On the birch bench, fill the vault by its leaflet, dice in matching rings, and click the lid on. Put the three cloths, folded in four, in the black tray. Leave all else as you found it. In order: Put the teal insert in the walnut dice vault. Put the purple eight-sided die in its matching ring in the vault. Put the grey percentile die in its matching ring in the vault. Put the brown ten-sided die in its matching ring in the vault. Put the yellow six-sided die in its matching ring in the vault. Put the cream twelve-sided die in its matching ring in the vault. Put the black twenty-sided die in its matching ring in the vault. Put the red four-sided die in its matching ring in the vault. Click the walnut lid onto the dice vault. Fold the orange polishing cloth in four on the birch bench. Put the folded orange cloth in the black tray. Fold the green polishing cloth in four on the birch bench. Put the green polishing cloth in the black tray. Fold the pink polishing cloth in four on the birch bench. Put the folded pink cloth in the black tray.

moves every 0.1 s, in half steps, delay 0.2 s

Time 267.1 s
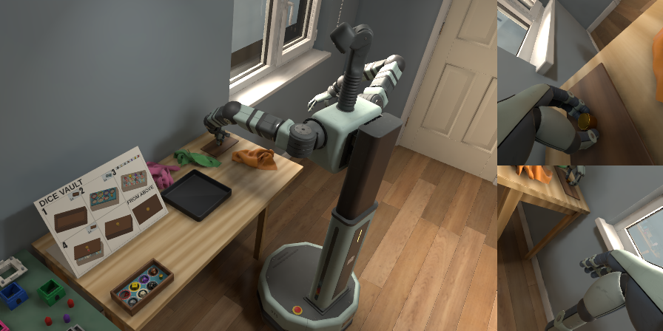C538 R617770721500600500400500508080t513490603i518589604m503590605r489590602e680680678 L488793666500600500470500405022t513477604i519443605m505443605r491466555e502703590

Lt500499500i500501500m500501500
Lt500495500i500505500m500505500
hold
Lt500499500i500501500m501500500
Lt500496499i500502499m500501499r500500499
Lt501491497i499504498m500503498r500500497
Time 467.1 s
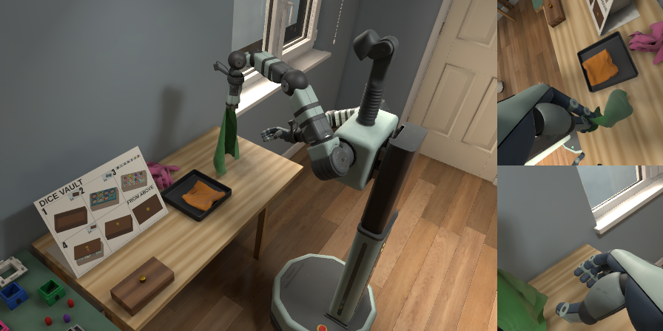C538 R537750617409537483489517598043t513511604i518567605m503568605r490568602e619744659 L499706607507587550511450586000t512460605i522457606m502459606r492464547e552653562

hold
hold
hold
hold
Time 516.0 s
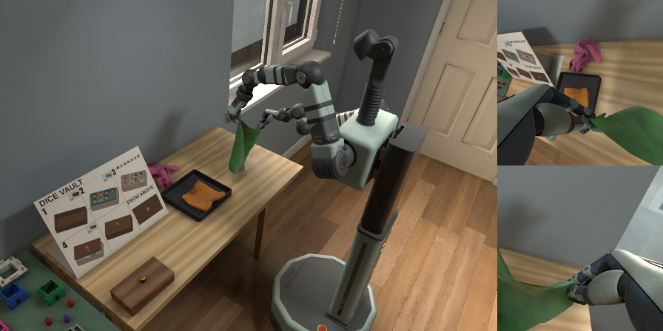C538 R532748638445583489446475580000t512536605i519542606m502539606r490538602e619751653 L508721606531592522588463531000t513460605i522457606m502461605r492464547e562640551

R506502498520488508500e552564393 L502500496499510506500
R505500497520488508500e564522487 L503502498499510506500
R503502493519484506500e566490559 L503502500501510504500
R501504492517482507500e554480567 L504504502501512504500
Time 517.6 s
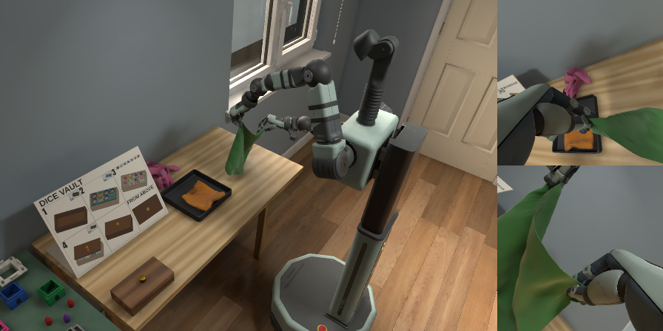C538 R532752635430571504430431519000t512536605i519542605m502539606r490538602e648755656 L509724605520597511598481493000t513460604i522457606m502461605r492464547e566638548

hold
hold
hold
L500498497500502500500
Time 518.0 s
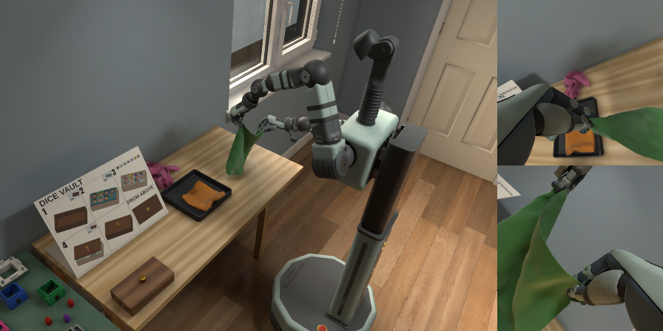C538 R532753634429570504431429513000t512536605i519542605m502540606r490538602e649752658 L509724605518598510598483490000t513460604i522457606m502461605r492464547e565637547

hold
hold
hold
hold
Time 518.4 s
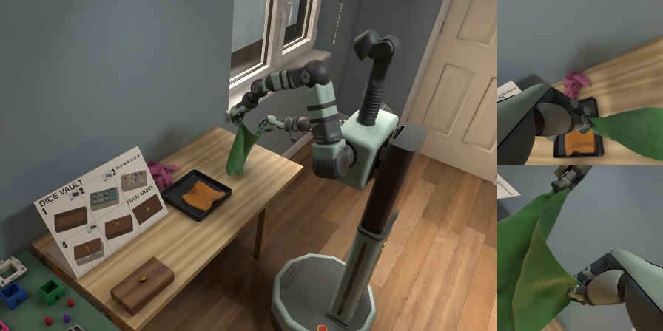C538 R532753634429570504431429513000t512536605i519542605m502540606r490538602e649752658 L509724605518598510598483489000t513460604i522457606m502461605r492464547e565637547

Re495490511
R499498496e491470529
Re486454539
Re484448540
Re484448536
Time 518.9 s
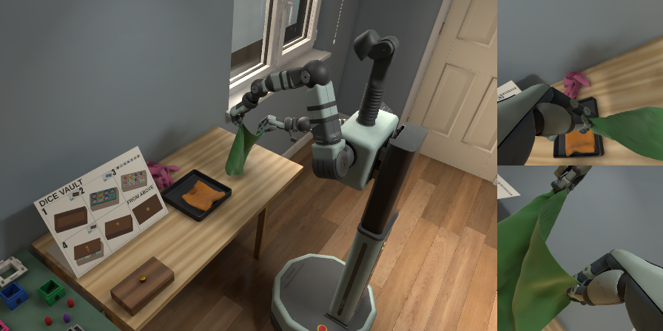C538 R532753634429570504431429513000t512536605i519542605m502540606r490538602e648750661 L509724605518598510598483489000t513460604i522457606m502461605r492464547e565637547

R502500496e481448533
Re480452527
Re478450525
Re476450522
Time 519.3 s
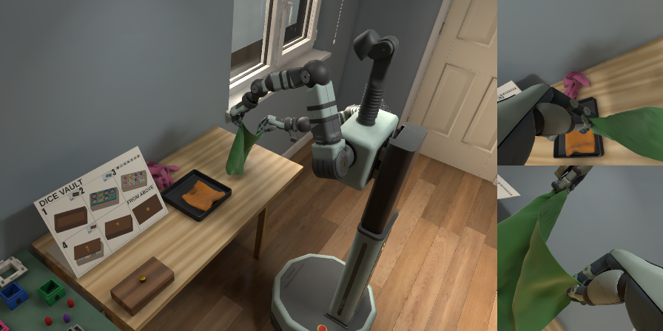C538 R532753634429570504431429513000t512536605i519542605m502539606r490538602e645739668 L509724605518598510598483489000t513460604i522457606m502461605r492464547e565637547

R500500497497500500500e474452518
R499500496e473450517
Re470452513
Re465452510
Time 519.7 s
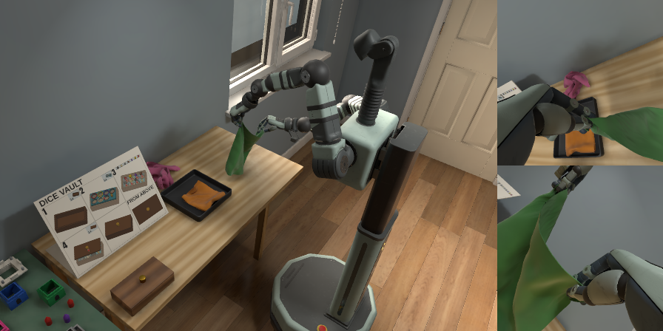C538 R532753634429570504431429513000t512536605i519541605m502539606r490538602e640729673 L509724605518598510598483489000t513460604i522457606m502461605r492464547e565637547

R501500494e464448508
Re462446505
Re457446501
R500500497e459446497
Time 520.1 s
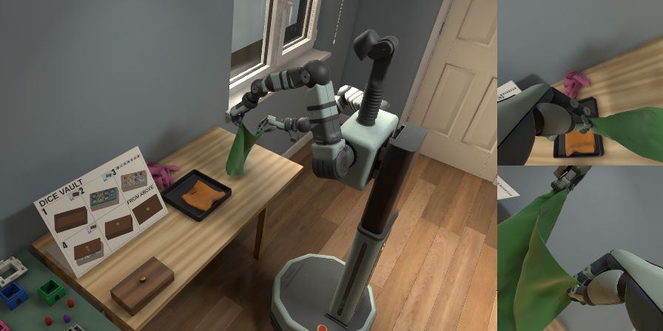C538 R532753634429570504431429513000t512536605i519541605m502539606r490538602e633718675 L509724605518598510598483489000t513460604i522457606m502461605r492464547e565637547

R501500494e453446492
R501502494499500498500e449444490
Re449444482
Re445444477
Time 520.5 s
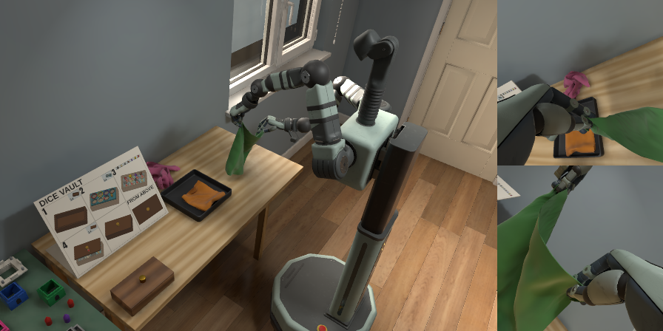C538 R532753634429570504431429513000t512536605i519541605m502539606r490538602e624707675 L509724605518598510598483489000t513460604i522457606m502461605r492464547e565637547

R502500496e440446471
R502502496e438452463
Re441458461
hold
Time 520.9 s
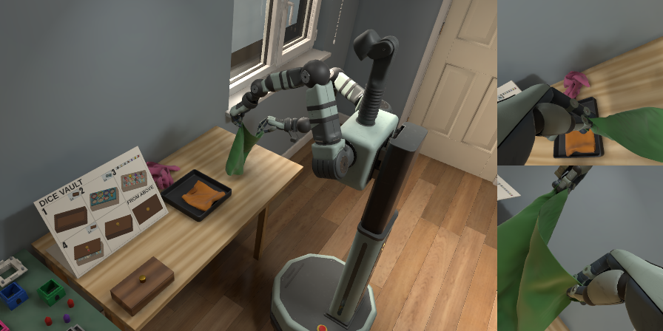C538 R532753634429570504431429513000t512536605i519541605m502539606r490538602e613695670 L509724605518598510598483489000t513460604i522457606m502461605r492464547e565637547

hold
hold
hold
hold
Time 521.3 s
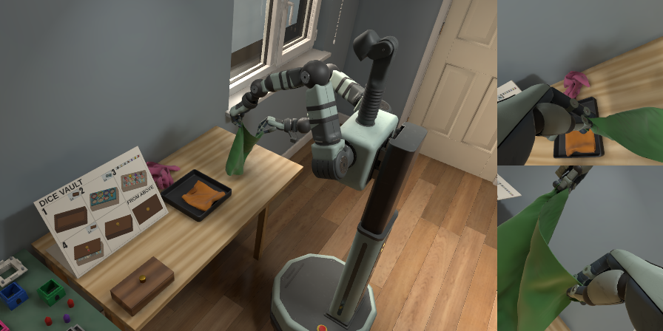C538 R532753634429570504431429513000t512536605i519541605m502539606r490538602e606690665 L509724605519598510598483489000t513460604i522457606m502461605r492464547e565637547

hold
hold
R502496499499502496500 L500500497501502502500
R504490499498504494500 L503502498500506503500
R507486500498504490500 L505502497501510504500
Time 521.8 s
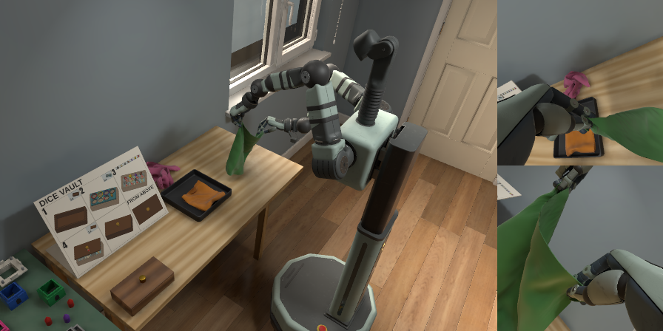C538 R532753634429570504431429513000t512536605i519541605m502539606r490538602e606690665 L509724605518598510598483489000t513460604i522457606m502461605r492464547e565637547

R508484501498504487500 L505502497500512507500
R508482504498506487500 L502502496500512507500
R510482503498508487500 L503502498499512506500
R508482501498506487500 L503502498501512504500
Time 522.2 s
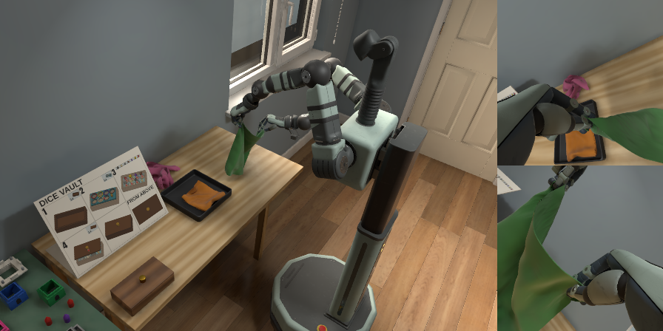C538 R533751636434575505426434516000t512536605i519542605m502540606r490538602e607681664 L510725605516598509598486483000t513460604i522457606m502461605r492464547e565637547

R508482504498506487500 L503504498502514506500
R510484503497506485500 L504504495500512507500
R509482506497508485500 L505502497500512507500
R510482508497508485500 L503502498499514506500
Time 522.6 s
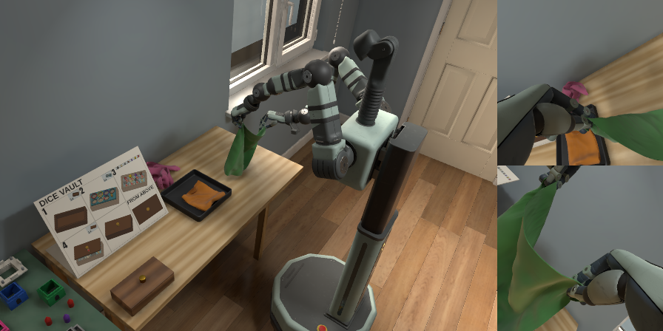C538 R534747637442581507422442522000t512536605i519542605m502540606r490538602e611667659 L510726605513599508596490474000t513460604i522457606m502461605r492464547e566637546

R509484509498508487500 L503502498499514506500
R507484507498506487500 L502502496500512507500
R507484507497506485500 L503502498502512506500
R509484509497508485500e508470473 L503504498501512504500
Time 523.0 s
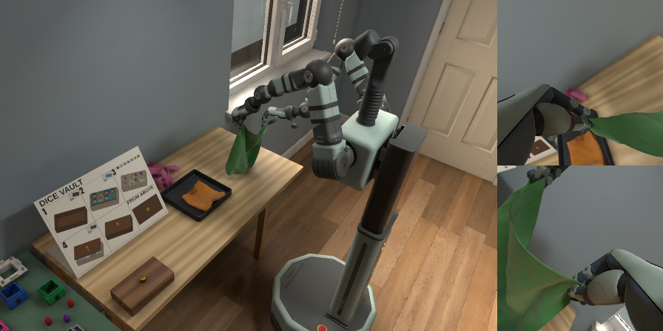C538 R536743639450586508418450528000t512536605i519542605m502539606r490538602e615656653 L510727605509599506593494465000t513460604i522457606m502461605r492464547e566636546

R507482507500508486500e507474475 L503504498499512506500
R507482507500508486500e506476474 L503504498500512507500
R507484507497508485500e506476474 L505502497500514507500
R506484508497508485500 L505502497500514507500
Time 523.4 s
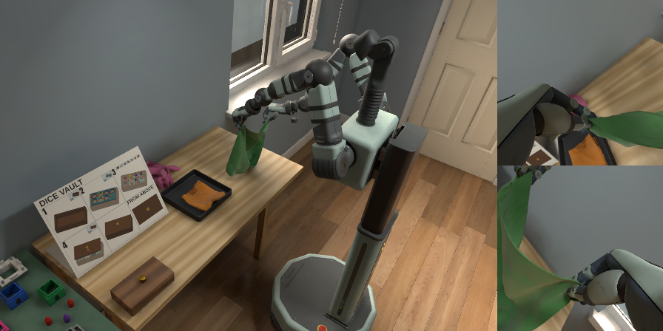C538 R538740641460591509415459533000t512536605i519542605m502539606r490538602e617649647 L511728605505600506590498457000t513460604i522457606m502461605r492464547e567636545

R505482507498508487500 L503502498499512506500
R507482507498506487500 L503504498499512506500
R507482507498506487500 L503504498502512506500
R507482507498508487500 L505502497502512506500
